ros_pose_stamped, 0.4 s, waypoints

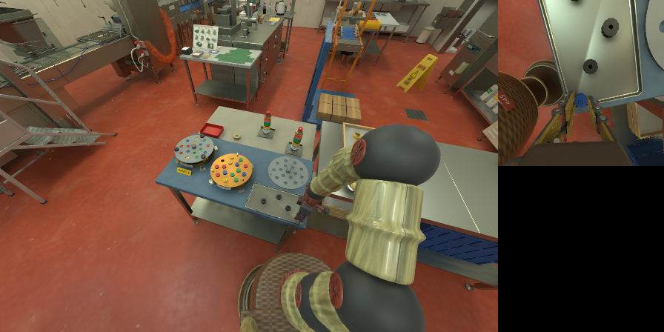R 385 -96 895, 1 0 -100, 87 -50 1, 26. Camera 51 188 1765, 62 -2 -79, -2 -100 0
pose: {position: {x: 0.3845, y: -0.0965, z: 0.8952}, orientation: {x: 0.866, y: 0.500, z: 0.002, w: 0.003}}
gripper: {position: 0.0259}

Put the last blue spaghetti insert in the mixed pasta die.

pose: {position: {x: 0.4019, y: -0.0764, z: 0.9325}, orientation: {x: 0.867, y: 0.498, z: 0.004, w: 0.002}}
gripper: {position: 0.0171}
